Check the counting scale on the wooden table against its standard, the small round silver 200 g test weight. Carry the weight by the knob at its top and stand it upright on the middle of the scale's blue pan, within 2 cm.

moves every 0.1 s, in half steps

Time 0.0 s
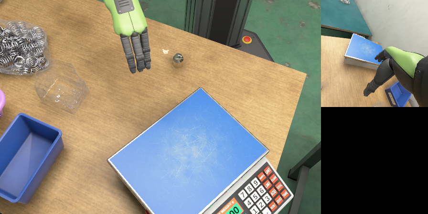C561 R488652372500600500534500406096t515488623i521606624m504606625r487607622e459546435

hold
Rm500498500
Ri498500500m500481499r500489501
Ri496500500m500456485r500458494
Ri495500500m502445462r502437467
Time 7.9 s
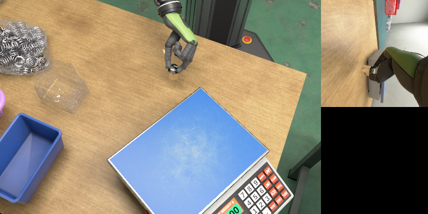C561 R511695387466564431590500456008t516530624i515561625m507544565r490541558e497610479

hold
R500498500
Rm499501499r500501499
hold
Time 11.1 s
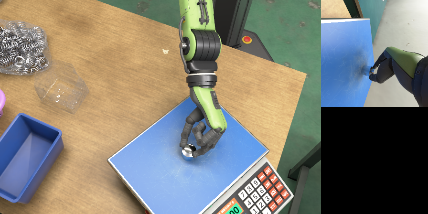C561 R518678321448563443574500432010t514528624i515563625m506545563r490543556e519612428

Rt500497500i499503500
Rt500496500i500504500
Rt501490500i500511500m500498503r500498504
Rm500499507r500499505
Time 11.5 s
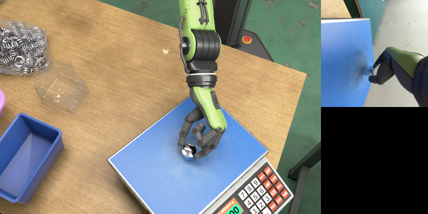C561 R518678321448563443574500432017t514524624i515568625m506544564r490543557e519612428

Rm500499509r500499505
Rt500498500r500499505
Ri500501500m500500504r500499504
Rm500500502r500499504
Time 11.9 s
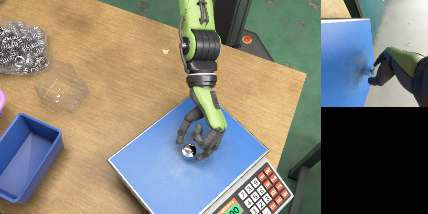C561 R518678321448563443574500432026t515518624i515576625m506543573r490541564e519612428

hold
R505490506500500500500
R512476514500498500500
R518456529501498498500
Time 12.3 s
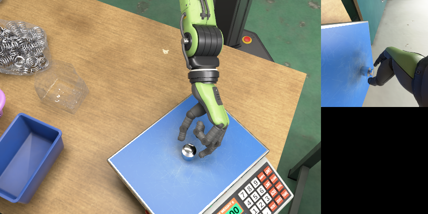C561 R519676322448563443574500433027t515518624i515576625m506543574r490541566e518612430

R524440544502498497500
R527432561502498497500
R525434569504496498500
R522442567
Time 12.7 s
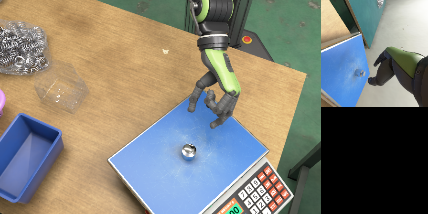C561 R525662335451566443576500435027t515518624i515576625m506543574r490541566e510615444

R519456557502496497500
R513470542
R507482528
R503490512
